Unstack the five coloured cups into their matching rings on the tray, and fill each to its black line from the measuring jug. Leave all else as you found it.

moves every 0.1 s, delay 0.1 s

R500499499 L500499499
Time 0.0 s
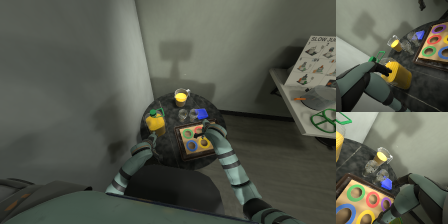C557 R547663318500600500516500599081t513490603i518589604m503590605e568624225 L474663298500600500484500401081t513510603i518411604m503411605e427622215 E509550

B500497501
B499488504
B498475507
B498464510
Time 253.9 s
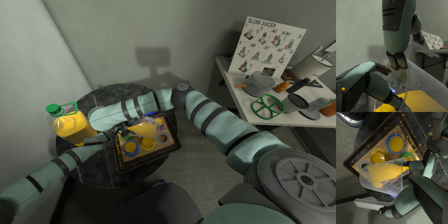C556 R489629319581528551464593507045t512511605i517567606m504570606e528572312 L480648320585548522504535406081t512509603i517409603m504408604e416602231 E471539

Lm494473488
Lt501528482
Lt500528482
hold
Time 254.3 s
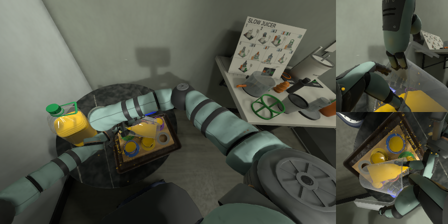C556 R489629319581528551464593507045t512511605i517567606m504570606e528572312 L480648320585548522504535406081t512509604i517409603m504407604e416602231 E471539

hold
Lt500529482
hold
Lm494473487
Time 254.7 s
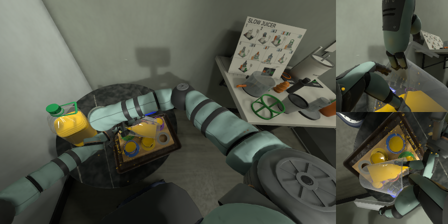C556 R489629319581528551464593507045t512511605i517567606m504570606e528572312 L480648320585548522504535407081t512508604i517409603m504407604e416602231 E471539

hold
hold
R502494498500499503500 L503498499499501502500
R505492498500499505500 L504496498499501504500t501529482
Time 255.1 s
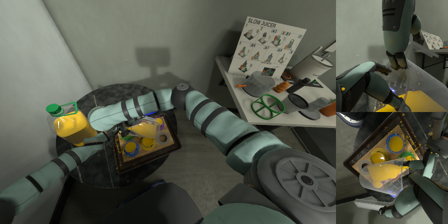C556 R489629319581528551464593507045t512511605i517567606m504570606e528572312 L480648320585548522504535407081t512508604i517409603m504407604e416602231 E471539

R507493498501499506500 L505495499499501506500
R508494499501499507500 L505495499499501507500
R508494499501499507500 L504496499499501506500t499529482m494474487
R506494498501499505500 L503497499499500505500t498529482
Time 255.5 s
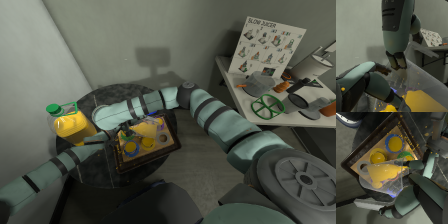C556 R492628319579534551457590507045t512511605i517567606m504570606e534572315 L481646320581554522501536407081t512508604i517409603m503407604e414601231 E471539

R503494498501499503500 L502498498
L501500498498501501500t499529482
Lt500529482
Lm494474487
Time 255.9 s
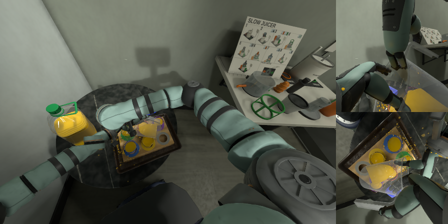C556 R493627319577537551453588507045t512512605i517567606m504570606e537571316 L481645320579558522500536407081t512508604i517409603m503407604e412600231 E471539

Lt500529482
Lt498529482
Lt499529482
hold
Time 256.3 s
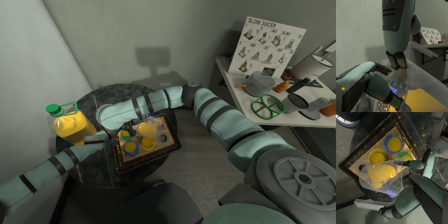C556 R493627319578537551453588507045t512512605i517567606m504570606e537571316 L481645320579558522500536407081t512508604i517409603m503407604e412600231 E471539

hold
hold
hold
Lm495474487
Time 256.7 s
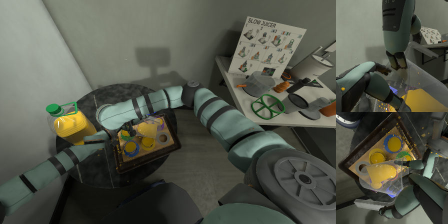C556 R493627319578537551453588507045t512512605i517567606m504570606e537571316 L481645320579558522500536407081t512508604i517409603m503407604e412600231 E471539

hold
Lt500528482
hold
hold
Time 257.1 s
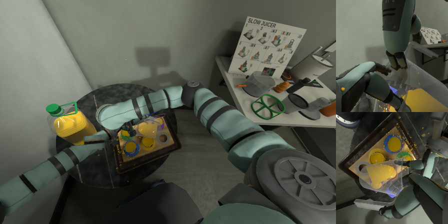C556 R493627319578537551453588507045t512512605i517567606m504570606e537571316 L481645320579558522500536407081t512508604i517409603m503407604e412600231 E471539

Lt500528483m495473487
hold
hold
Lt500528483
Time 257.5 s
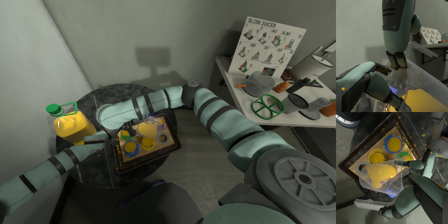C556 R493627319578537551453588507045t512512605i517567606m504570606e537571316 L481645320579558522500536407081t513508604i517409603m503407603e412600231 E471539

hold
Lt500528483
Lt500527483
hold
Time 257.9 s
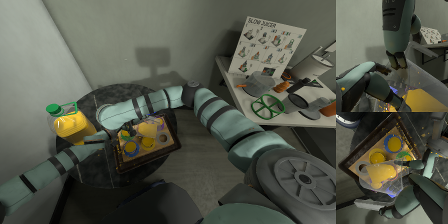C556 R493627319578537551453588507045t512512605i517567606m504570606e537571316 L481645319579558522500536407081t513508604i517409603m503407603e412600231 E471539

hold
Lt500527484
hold
hold
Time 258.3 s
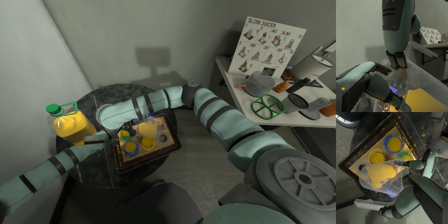C556 R493627319578537551453588507045t512512605i517567606m504570606e537571316 L481645320579558522500536407081t513508604i517409603m503407603e412600231 E471539

hold
hold
hold
hold
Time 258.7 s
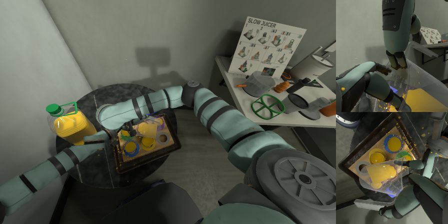C556 R493627319578537551453588507045t512512605i517567606m504570606e537571316 L481645319579558522499536407081t513508604i517409603m503406603e412600231 E471539

hold
Lm495474488
hold
Lm495475488
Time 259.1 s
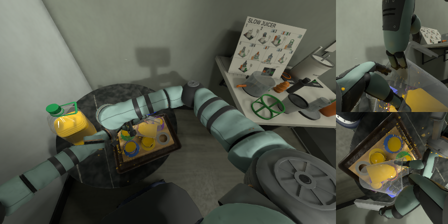C556 R493627319578537551453588507045t512512605i517567606m504570606e537571316 L481645319579558522499536407081t513508604i517409603m503406603e412600231 E471539

hold
Lt499527484
hold
hold
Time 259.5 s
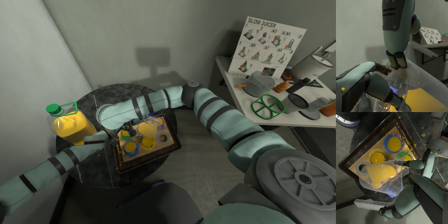C556 R493627319578537551453588507045t512512605i517567606m504570606e537571316 L481645319579558522499536407081t513507604i517409603m504406603e412600231 E471539

hold
hold
Lm495476488
hold
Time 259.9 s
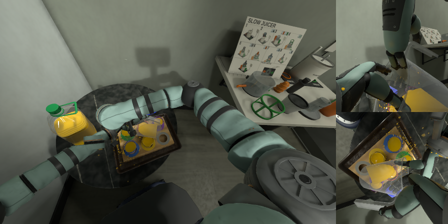C556 R493627319578537551453588507045t512512605i517567606m504570606e537571316 L481645319579558522500536407081t512507604i517409603m504406603e412600231 E471539

hold
hold
Lm494476489
hold
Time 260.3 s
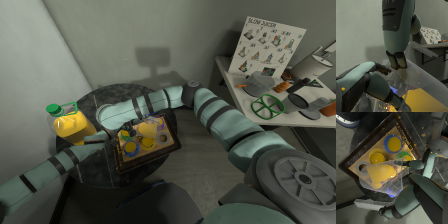C556 R493627319578537551453588507045t512512605i517567606m504570606e537571316 L481645319579558522500536407081t513507604i517409603m504406603e412600231 E471539

hold
Lm494477489
hold
Lt499526484
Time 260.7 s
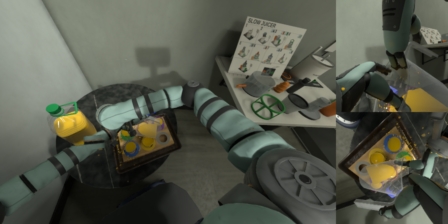C556 R493627319578537551453588507045t512512605i517567606m504570606e537571316 L481645319579558522499536407081t513507604i517409603m503406603e412600231 E471539

hold
Lm495477490
Lt497526485
hold
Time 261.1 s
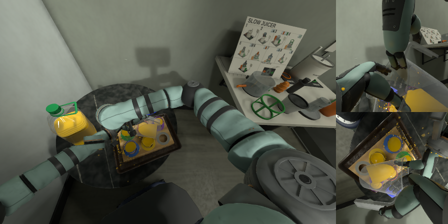C556 R493627319578537551453588507045t512512605i517567606m504570606e537571316 L481645320579558522500536407081t512508604i517409603m503407603e412600231 E471539

hold
Lt498527484
Lt499527484
Lm495478490
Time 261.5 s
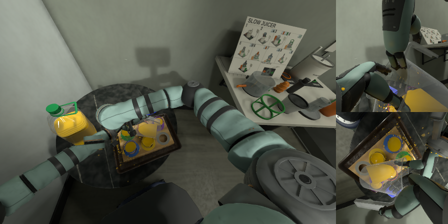C556 R493627319578537551453588507045t512512605i517567606m504570606e537571316 L481645319579558522500536407081t512507604i517409603m503406603e412600231 E471539

Rt506534490i500476495m499483496
Lt499528484
Lm495478491
Lt500528484
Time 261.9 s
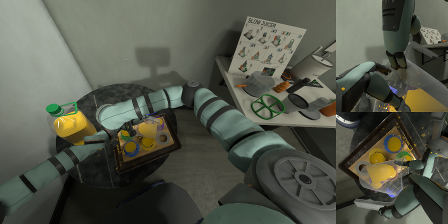C556 R493627319578537551453588507045t513511605i519567606m503570606e537571316 L481645319579558522500536407081t512508604i517409603m503406603e412600231 E471539

Lt500528483
hold
Lt500528482
hold
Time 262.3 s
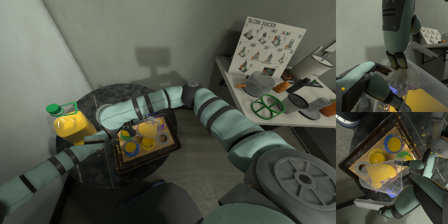C556 R493627319578537551453588507045t513511605i519567606m503570606e537571316 L481645320579558522500536407081t513509604i517409603m504407604e412600231 E471539

hold
hold
Lt499527483m494476489
Lm494475489
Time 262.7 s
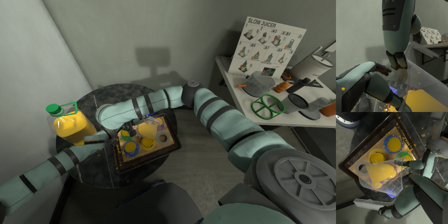C556 R493627319578537551453588507045t513511605i519567606m503570606e537571316 L481645320579558522500536407081t513509603i517409603m504408604e412600231 E471539

Lt499528483
Lm495475488
Lt497528482
Lt498528482
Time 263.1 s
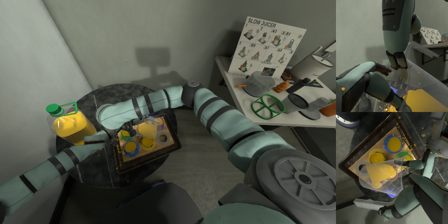C556 R493627319578537551453588507045t513511605i519567606m503570606e537571316 L481645320579558522500536407081t513509604i517409603m503408604e412600231 E471539

Lt498528482
Lt496528482m494475488
Lt495528482
hold
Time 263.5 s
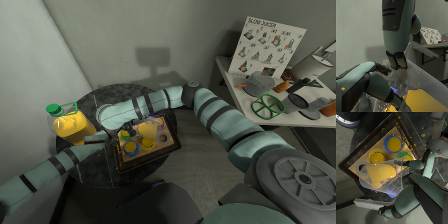C556 R493627319577537551453588507045t513511605i519567606m503570606e537571316 L481645320579558522500536407081t512509603i517409603m503408603e412600231 E471539

Lt497528482
Lt496528482
Lt497528482m495475489
hold
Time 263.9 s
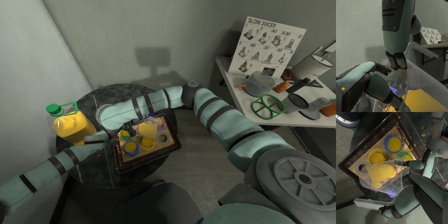C556 R493627319577537551453588507045t513512605i519568606m503570606e537571316 L482645320579557522500536407081t511508604i517409603m503407603e412600231 E471539

Lt498528482
hold
Lt499529482
hold
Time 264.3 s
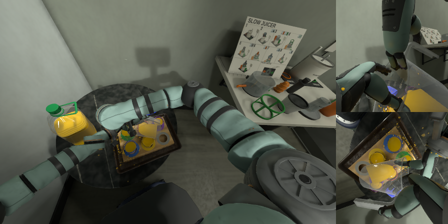C556 R493627319578537551453588507045t513511605i519568606m503570606e537571316 L481645320579557522500536407081t511508603i517409603m503407603e412600231 E471539

Lt499530482
Lt498530482
Lt499530482
Lt500530482
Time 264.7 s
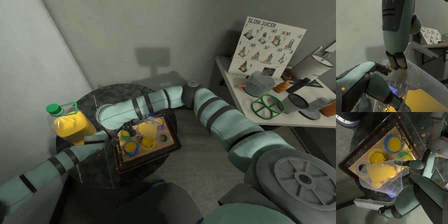C556 R493627319577537551453588507045t513511605i519567606m503570606e537571316 L481645320579558522500536407081t512508604i517409603m503407603e412600231 E471539

hold
hold
hold
hold
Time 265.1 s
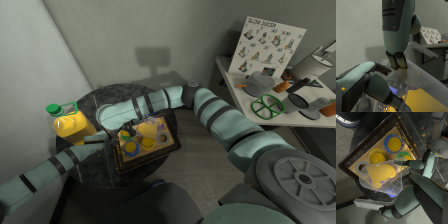C556 R493627319577537551453588507045t513511605i519567606m503570606e537571316 L481645319579558521499536407081t512508604i517409603m503407603e412600231 E471539

hold
Lt500529482
hold
hold
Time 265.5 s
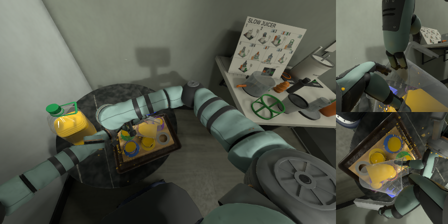C556 R493627319577537551453588507045t513511605i519567606m503570606e537571316 L481645319579558521499536407081t512508604i517409603m503407603e412600231 E471539

hold
hold
hold
hold
